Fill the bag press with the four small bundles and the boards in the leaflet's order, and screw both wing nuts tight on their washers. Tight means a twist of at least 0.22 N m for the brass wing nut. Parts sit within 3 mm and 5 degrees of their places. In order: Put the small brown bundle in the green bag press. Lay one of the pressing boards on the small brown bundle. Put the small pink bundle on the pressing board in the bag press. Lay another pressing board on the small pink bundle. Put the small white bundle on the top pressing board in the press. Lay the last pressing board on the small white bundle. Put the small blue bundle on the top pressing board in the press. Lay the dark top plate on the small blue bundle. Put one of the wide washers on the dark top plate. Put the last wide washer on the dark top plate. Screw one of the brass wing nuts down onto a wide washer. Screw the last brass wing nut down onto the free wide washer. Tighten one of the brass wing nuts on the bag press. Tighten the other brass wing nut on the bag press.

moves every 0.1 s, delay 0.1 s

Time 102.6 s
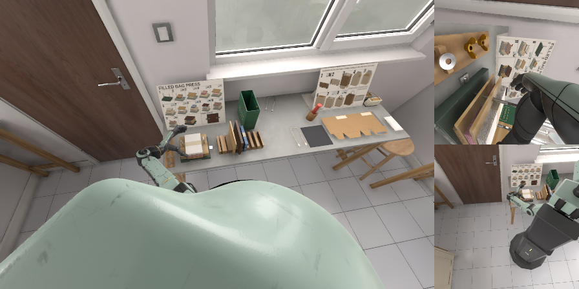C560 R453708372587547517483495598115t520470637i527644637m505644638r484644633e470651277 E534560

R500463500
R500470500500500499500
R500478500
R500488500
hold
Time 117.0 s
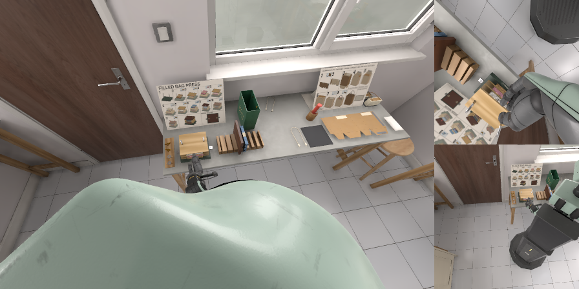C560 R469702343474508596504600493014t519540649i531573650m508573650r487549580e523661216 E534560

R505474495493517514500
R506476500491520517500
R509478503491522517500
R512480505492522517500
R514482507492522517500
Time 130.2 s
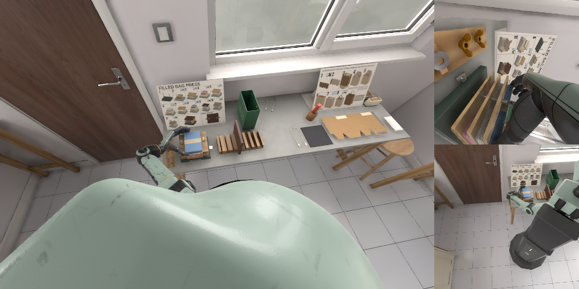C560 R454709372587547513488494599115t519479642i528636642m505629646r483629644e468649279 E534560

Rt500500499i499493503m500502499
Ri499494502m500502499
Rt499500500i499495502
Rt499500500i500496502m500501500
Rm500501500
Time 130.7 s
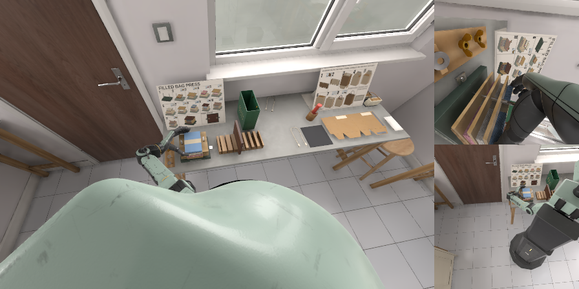C560 R455709372587547513488494599115t519476641i527636643m505631645r483629644e468649279 E534560

Rt498500500i500497501
Rt500500501i500499500
Rt501500500i499500500
Rt501500499i500501499m500500499r500501499
Rt500499499i500501499m500501499r500502499
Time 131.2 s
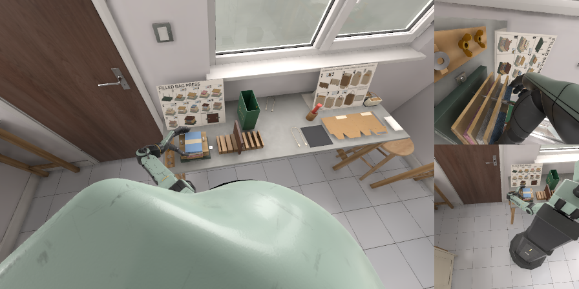C560 R455709372587547513488494599115t520476641i527637643m505632646r483629644e468649279 E534560

Rt500498499i500502499m500502499
Rt500497498i500503498m500504498r500504498
Rt499493497i500506495m500509494r500509494
Rt500495497m500509494r501507494
Rr501508494
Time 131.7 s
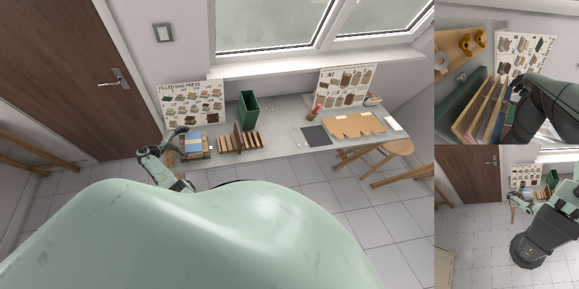C560 R454709372587547513488494599115t519470638i528641638m505639641r483637639e468649279 E534560

Rr500507496
Rr500505497
hold
hold
R500482500
R500464500
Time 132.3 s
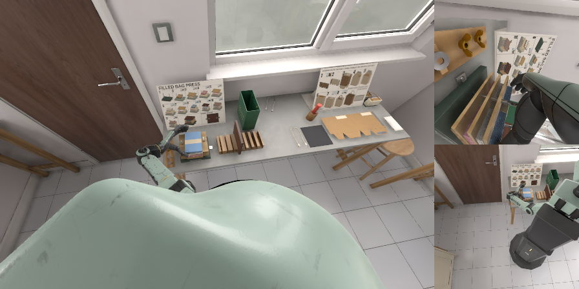C560 R455708372588546513488494599115t520471637i528643637m505643638r484644634e469650278 E534560

R501456499
R501455499
R500467500
R500487500
hold
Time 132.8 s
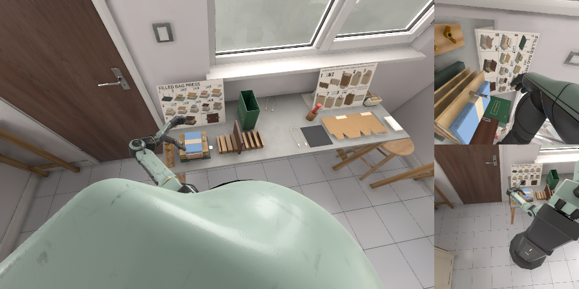C560 R454689373587547514488493599115t520471637i528643637m505643638r484644634e472653275 E534560

R500500500
hold
hold
R500511500t500501501i500498502m500498502r500497502
R499523500t500502501i499500500m500499500
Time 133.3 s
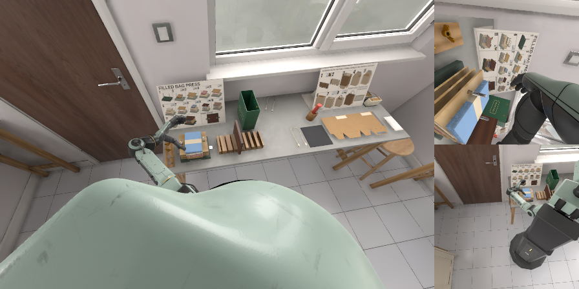C560 R454689372587547513488493599115t520471637i528643637m505643638r484644634e472652275 E534560

R498533500499499500500
R498536501t500499500i499500500m500501500
R499531500t499500500i500498501m500500501
R500524499m500499501
R500516500
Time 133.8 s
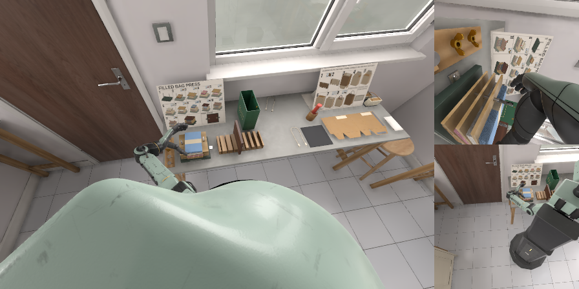C560 R454706372588546513488495599115t519471638i527642638m505642639r484641635e469650278 E534560

R500510500t500501500
R500505500
R500502500
Rt500499499i500500501
hold
Rt500501501m500499501r500499501
Rt500504504i500497503m500495504r500496504
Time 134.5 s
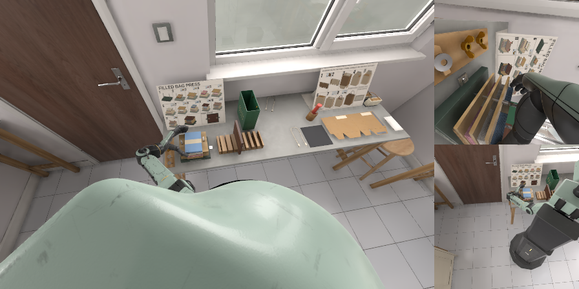C560 R454710372587547514487494599115t519473638i527641639m505642639r484641635e467649279 E534560

Rt500508506i500493505m500492506r500492506
Rt500509506m500495504r500495504
Rt500501500i501495503m500495503r500494503
Rt501497497i500496502m500499500r500495503
Rt501498498i500495502
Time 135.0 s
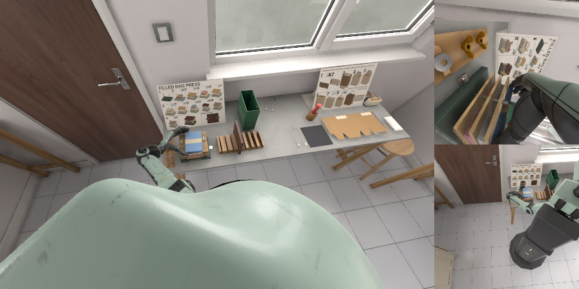C560 R454710372587547514487494599115t519477642i527637643m505634646r484633642e467649279 E534560

Rt500501500m500499500r500497502
Rt500503501
Rt500504501r500498501
Ri500498501
hold
hold
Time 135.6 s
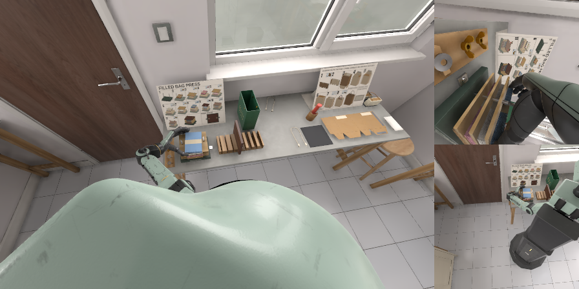C560 R454710372587547514487494599115t520478641i527635644m505632646r484628645e468649279 E534560

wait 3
R500500500500498500500
R499500499500497500500
R499500498500497500500
R499500499500496500500
R499500499500496500500
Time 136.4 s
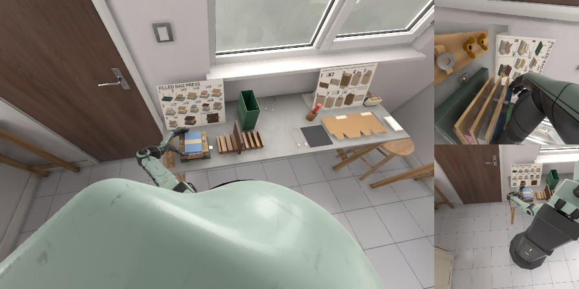C560 R453710372587547517483494598115t520478641i527635644m505632646r484628645e469650277 E534560

R499500499500496500500
R500500499
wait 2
Rt498501500
Rt500501500i500499500
Rt500499500i500501500
Ri500501499m500501499r500501499
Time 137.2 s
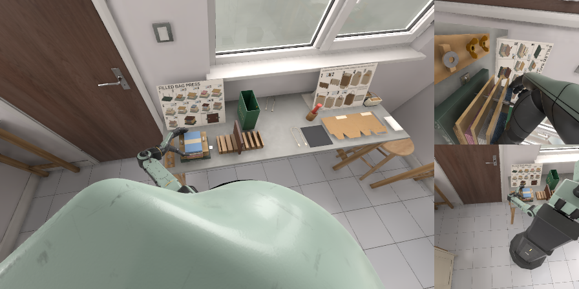C560 R453710372586547521479494598115t519478641i527636643m505632646r484628645e472652275 E534560

Rt499499499i500501499m500502499r500502499
Rt500499499i500501499m500502499
Rt500497498i500503498m500504498r500504498
Rt500493497i500507495m500508494r500508495
Rt499494497i500506495m500508494r500510493
Rt500496498m500506496
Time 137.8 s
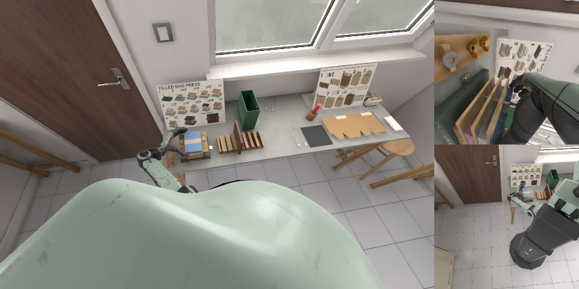C560 R453710372586547521479494598115t519471638i527642639m505639641r484635640e472652275 E534560

Ri500501499r500508494
Rr500505496
hold
hold
R500480500
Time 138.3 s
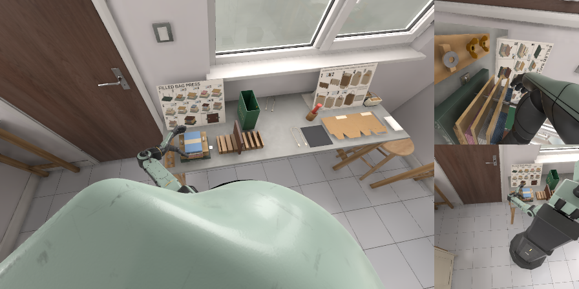C560 R453710372586547521479494598115t519469637i527644637m505643638r484644633e472652275 E534560

R500459500
R500452500
R501456500
R501472500
hold
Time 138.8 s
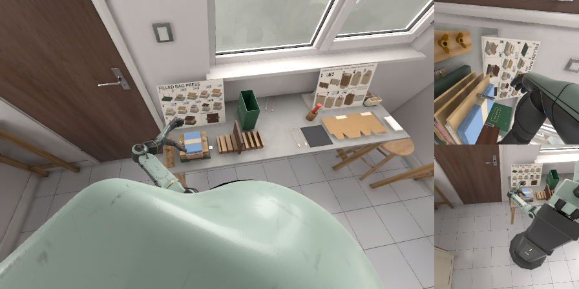C560 R453691372585548522478494597115t519469637i527644637m505643638r484644633e475655272 E534560

hold
hold
hold
Rt500501501i501497502m500499500r500498501
Rt502506505i502491507m501495504r499472507
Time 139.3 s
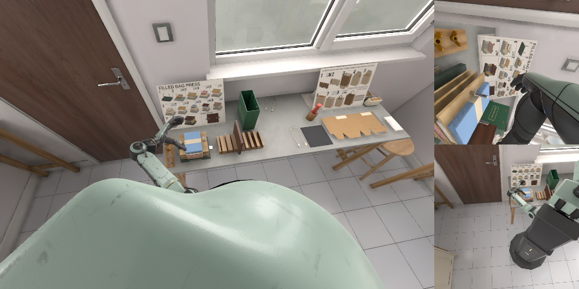C560 R453689372586547521479494598115t519469637i527644637m505643638r484644633e475655272 E534560

Rt502512508i503488509m502489508r500427493
Rt499516508i502485509m503488509r502415463
Rt501512506m502487508r503441444
Rt501507503m501492504r503477457
Rt500503501
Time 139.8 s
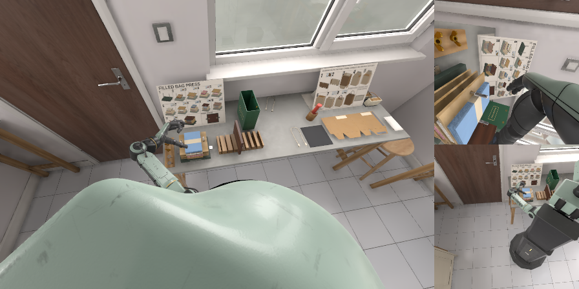C560 R453689372586547521479494598115t521485647i530626648m508628649r486550592e475655272 E534560

Rr500499493
hold
hold
hold
R506498502493501499500t499506501i501495501m500498500
R514497504485503498500t499510501i501491501m500495500
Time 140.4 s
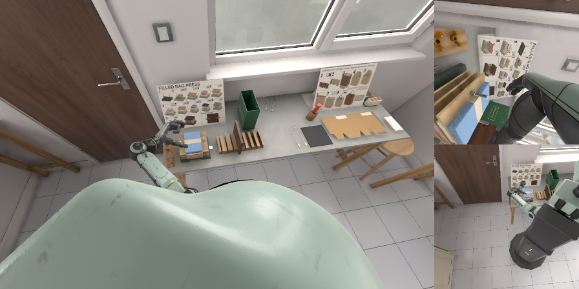C560 R453689372586547521479494598115t520487647i530626649m508626650r486548580e475655272 E534560

R521496506479504498500t500512501i500489501m500492500
R526495507475504499500t500511500i500490500m500490500
R528494508473502501500t500510500i500490500m500490500
R529494507473500503500t500510500i500490500m500489500
R530494507474499505500t500511500i500490500m500489500
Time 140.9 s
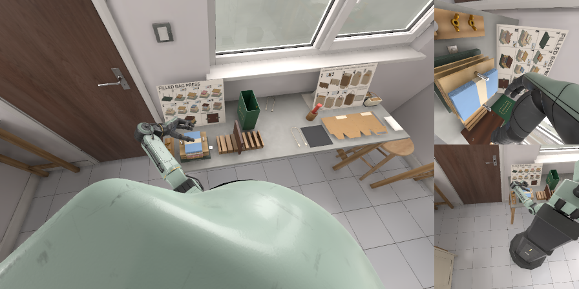C560 R465687374588548497484534593089t520504649i531610650m508614650r486548580e475650282 E534560

R531493507474498507500t500511500i500490500m500489500
R531494507475496509500t500511500i500490500m500490500
R531494507476494511500t500510500i500489500m500490500
R532495506478492514500t500509500i500489500m500489500
R533496506479491516500t500508500i500489500m500489500
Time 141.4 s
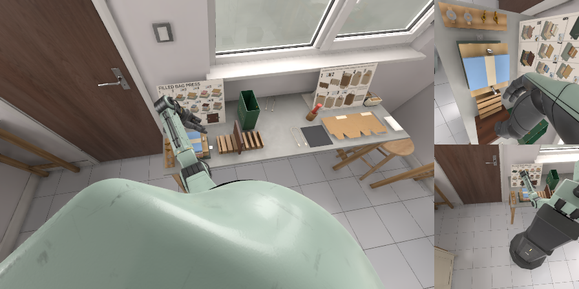C560 R482684377582553478471571564056t520520649i531593650m508597650r486548580e482644297 E534560

R534498505482490517500t500509500i500489500m500489500
R534499506485489518500t500508500i500495500m500489500
R534500505487488520500t500503500i500496500m500495500
R534501505490488522500t500503500m500496500
R535503504493487522500t500505499i500496499m500498499r500500499
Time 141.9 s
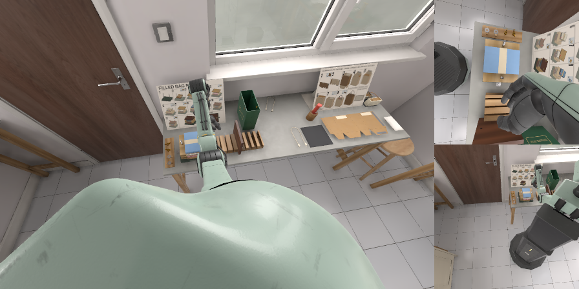C560 R499684380566570474436571529029t520532649i531580650m508580650r486548580e497639308 E534560

R535504504496486523500t500501500i500500499m500499500r501500500
R534505504500486523500i500501500
R534506503503487523500r500500501
R533505502506487522500
R533505502508487521500
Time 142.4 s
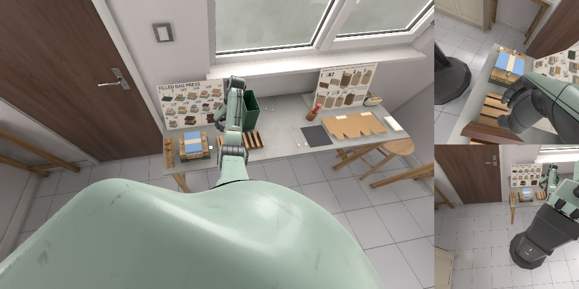C560 R517687383536592484407537504027t519534649i531579650m508579650r487548580e516636312 E534560

R531506502510488520500
R528506502511489518500
R522505501510492513500
R515503501508495509500
R507502500504497505500
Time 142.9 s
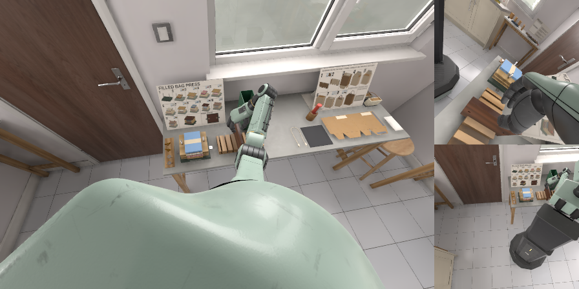C560 R531690385503600507401504486027t519533649i531579650m508579650r487548580e531635310 E534560

hold
R500500500
hold
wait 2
R500503499
R500507499
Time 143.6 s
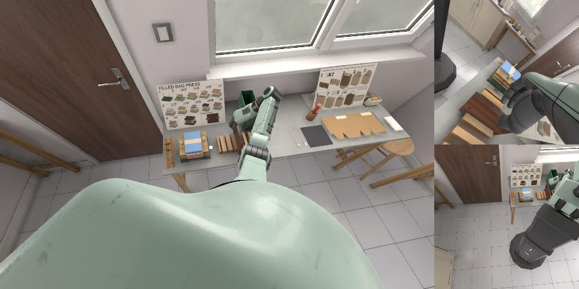C560 R533691386498599510401500483027t519533649i531579650m508579650r487548580e533634310 E534560

R500510499500500499500
R500511499
R499512499
R499511499
R500509500
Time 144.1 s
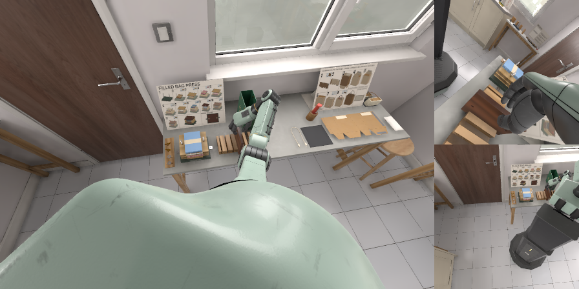C560 R533696385499600510401501483027t519533649i531579650m508579650r487548580e533635309 E534560

R500506500
R500503500
hold
hold
Rt500502500i500499500m500498500
Rt500505500i500495500m500495500
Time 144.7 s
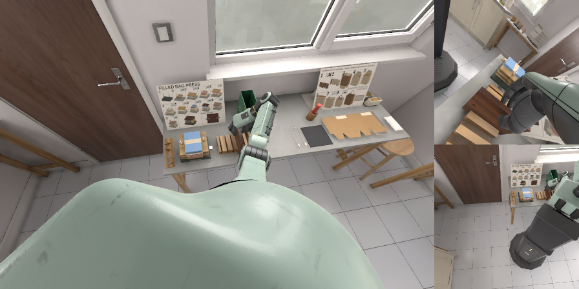C560 R532699385499599510401501483027t519533649i531579650m508579650r487548580e533635309 E534560

Rt500505500m500495500
Rt500505500i500495500m500495500
Rt500504500i500495500m500495500
Rt500504500i500495500m500495500
Rt500505500i500495500m500495500
